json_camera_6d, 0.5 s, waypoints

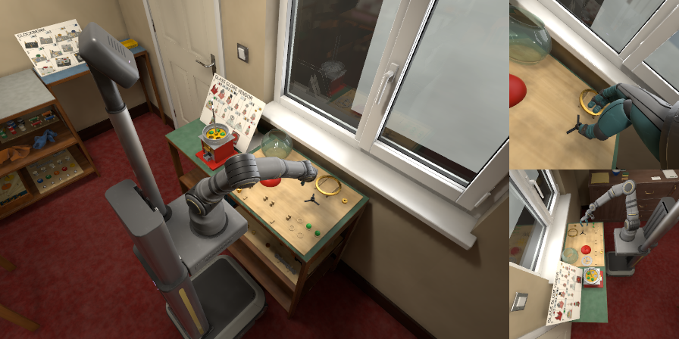R 223 49 1249, -12 57 81, 73 -50 47, 32, tips 13 17 105, 20 62 105, 5 62 106. Base. Camera 1920, 0 -68 -74
{"arm": {"position": [0.223, 0.049, 1.249], "rotation": [-0.675, -0.648, 0.353, 0.727, -0.504, 0.466], "gripper": 0.032, "thumb": [0.013, 0.017, 0.105], "index": [0.020, 0.062, 0.105], "middle": [0.005, 0.062, 0.106]}, "base": [0.000, 0.000, 0.000]}

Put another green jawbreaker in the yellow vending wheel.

{"arm": {"position": [0.240, 0.222, 1.234], "rotation": [-0.671, -0.663, 0.332, 0.727, -0.502, 0.469], "gripper": 0.032, "thumb": [0.013, 0.016, 0.105], "index": [0.020, 0.062, 0.105], "middle": [0.005, 0.062, 0.106]}, "base": [0.000, 0.000, 0.000]}
